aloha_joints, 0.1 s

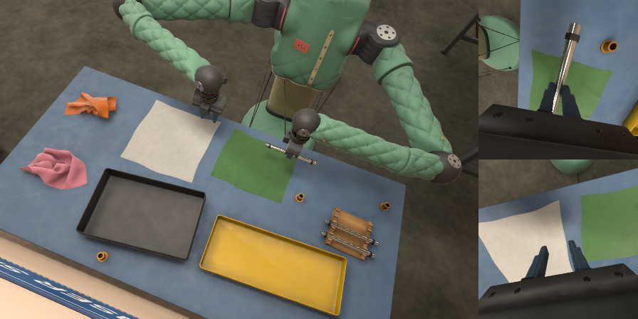R joints 96 63 -86 127 -83 96 -116, 600 -276 143, 0 0 -100, -1 100 0, 40. L joints 85 38 -78 123 91 -100 -6, 606 58 112, 0 0 -100, 100 -2 -1, 16. Torso joints 543. Base. Camera 1199 -26 1089, -45 -8 -89, -35 93 9
[1.478, 0.660, -1.354, 2.151, 1.592, -1.747, -0.103, 0.14, 1.674, 1.100, -1.504, 2.225, -1.445, 1.669, -2.017, 0.36, 0.543, 0.000, 0.000, 0.000]

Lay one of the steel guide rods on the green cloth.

[1.479, 0.571, -1.377, 2.083, 1.565, -1.734, -0.083, 0.00, 1.677, 1.099, -1.502, 2.225, -1.441, 1.671, -2.016, 0.36, 0.541, 0.000, 0.000, 0.000]
